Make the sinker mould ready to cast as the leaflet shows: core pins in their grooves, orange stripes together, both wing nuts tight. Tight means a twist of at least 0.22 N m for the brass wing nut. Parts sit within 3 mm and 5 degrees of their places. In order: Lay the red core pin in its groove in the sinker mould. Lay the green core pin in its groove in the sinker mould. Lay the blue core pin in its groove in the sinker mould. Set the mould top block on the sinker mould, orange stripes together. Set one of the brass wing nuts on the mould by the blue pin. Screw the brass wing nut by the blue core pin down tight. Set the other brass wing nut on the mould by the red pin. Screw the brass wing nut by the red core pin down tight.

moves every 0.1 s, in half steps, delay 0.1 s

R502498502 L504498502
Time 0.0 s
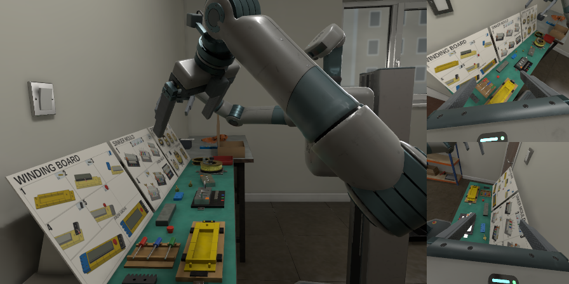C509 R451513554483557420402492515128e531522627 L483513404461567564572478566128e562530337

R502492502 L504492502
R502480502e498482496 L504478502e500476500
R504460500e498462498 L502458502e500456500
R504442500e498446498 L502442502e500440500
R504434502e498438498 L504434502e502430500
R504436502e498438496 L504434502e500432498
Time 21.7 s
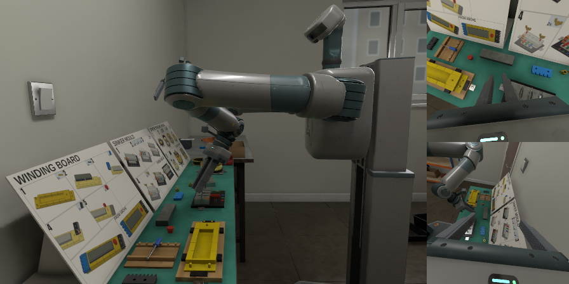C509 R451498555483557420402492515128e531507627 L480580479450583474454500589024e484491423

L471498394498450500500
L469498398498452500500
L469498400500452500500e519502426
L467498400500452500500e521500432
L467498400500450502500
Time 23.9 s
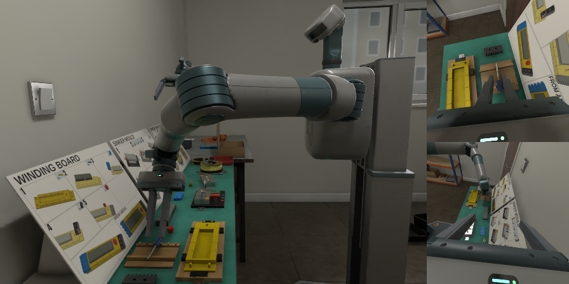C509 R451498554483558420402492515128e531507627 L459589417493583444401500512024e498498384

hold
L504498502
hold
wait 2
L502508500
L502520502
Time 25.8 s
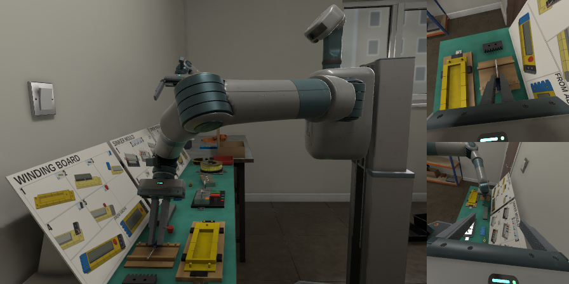C509 R451498554483558420402492515128e531507627 L459594417494583444401500511013e497501386

L506470512500504500500
L514446534500512500500e492468516
L523428558500520500500
L531418580498530500500
L535424594498534500500
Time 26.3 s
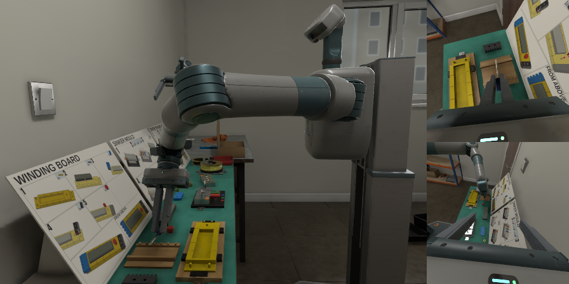C509 R451498554483558420402492515128e531507627 L462584425488583445402500521013e496495388

L537444600500540500500
L537468604500544500500e473478560
L537486604500548500500e471486568
L537494606500548500500e471492572
L537498606500548498500e471494578
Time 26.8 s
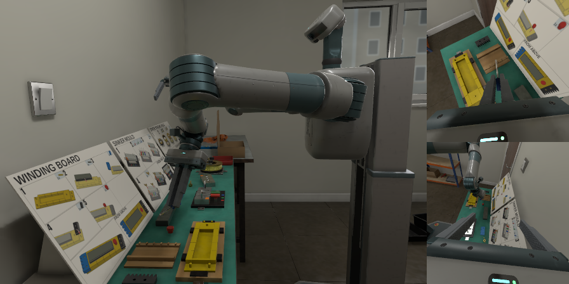C509 R451498555483558420402492515128e531507627 L469577446472582451413500550013e491490400

L539498608500548498500
L539498608500550498500
L539500608502550500500
L539500608502550500500
L539500608502548500500e483500584
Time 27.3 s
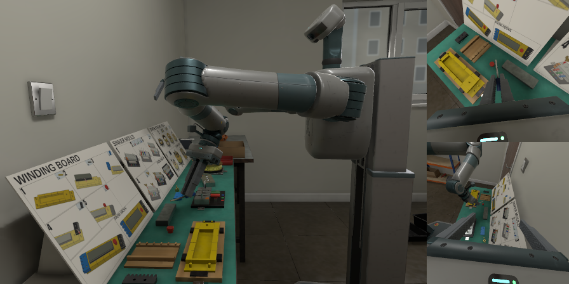C509 R451498555483557420402492515128e531507627 L476577468457582463435500576013e485490416

L539498610500548500500e485496590
L539498612500548500500e487494588
L537498612500550500500e491498584
L537498614502550500500e495498582
L539500612502550500500e499496584
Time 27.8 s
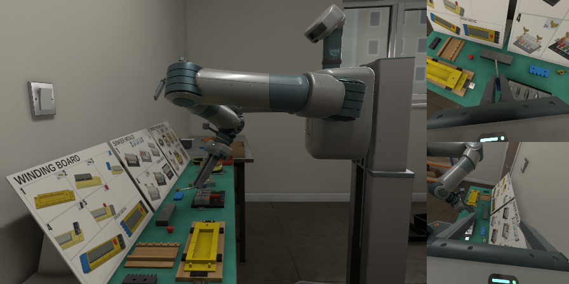C509 R451498555483557420402492515128e531507627 L484577491447582480465500594013e483489435

L541500612502550500500
L543504606500548500500
L545512600500546498500
L541538586500538500500
L535560570502530500500e503548558
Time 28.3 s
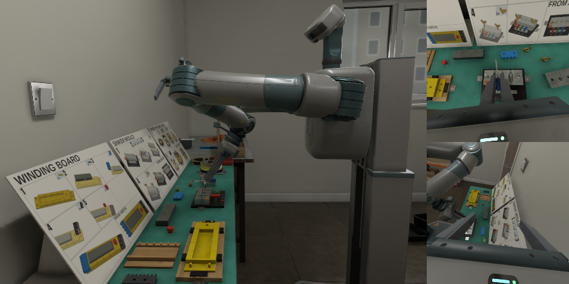C509 R451498555483557420402492515128e531507627 L492579512444583498497501600013e483491451

L524570548502518500500e502556546
L514558528502510500500e502546528
L508536512e500526512
Le500516502
hold
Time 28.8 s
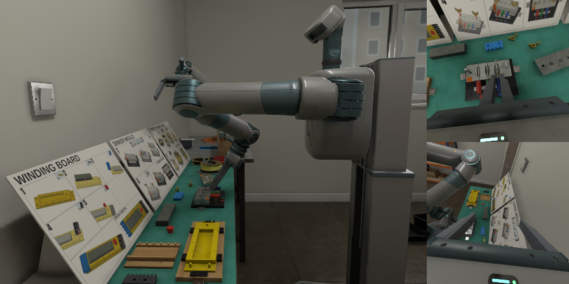C509 R451498555483557420402492515128e531507627 L495590519444583503506500600013e484499458

hold
L502498498
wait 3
L502498496
hold
hold
L500502496
